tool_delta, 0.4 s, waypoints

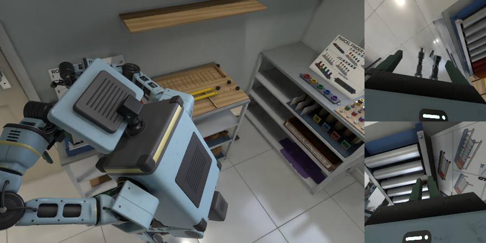R -507 962 951, 1 100 -1, -45 1 89, 17. L -428 814 543, 0 100 0, 31 0 95, 110. Base. Camera 1880, 5 75 66, 100 -7 0

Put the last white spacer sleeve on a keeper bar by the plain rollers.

R597510499499501500492 L500500500500500500500
